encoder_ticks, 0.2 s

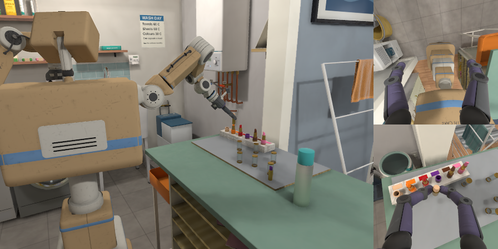R joints -6 129 -28 107 -68 -11 -60, 184 -752 160, -16 -69 -71, -98 22 0, 9, tips 0 -13 145, 0 13 146. L joints 144 -12 -128 64 -74 67 -113, 404 70 285, 0 0 -100, 0 -100 0, 126, tips 0 75 146, 0 -74 147. Torso joints 479. Base. Camera -961 -63 501, 90 -34 -27, -36 -93 -2
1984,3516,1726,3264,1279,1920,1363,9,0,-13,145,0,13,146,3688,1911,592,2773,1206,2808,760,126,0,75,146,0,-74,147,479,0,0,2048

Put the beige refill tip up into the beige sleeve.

1900,3507,1804,3179,1302,1932,1301,0,0,6,135,0,-17,130,3688,1911,591,2773,1206,2810,760,126,0,75,146,0,-74,147,479,0,0,2048
